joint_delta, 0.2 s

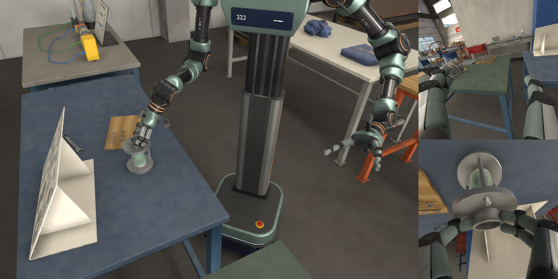R joints -4 6 99 -20 -67 -32, 503 -362 123, 46 -40 -79, 76 64 13, 38, tips 0 -29 130, 12 24 131, -12 27 131. L joints -31 47 95 4 30 110, 468 381 247, 91 -40 -7, -41 -87 -28, 126, tips 0 75 145, 12 -74 147, -12 -74 147. Torso joints 933. Base. Camera 1235 228 808, -75 -29 -60, -36 93 0

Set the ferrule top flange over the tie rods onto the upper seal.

R500498496498504501485t500520489i500482490m500483493 L500500499501501500500 B500500500
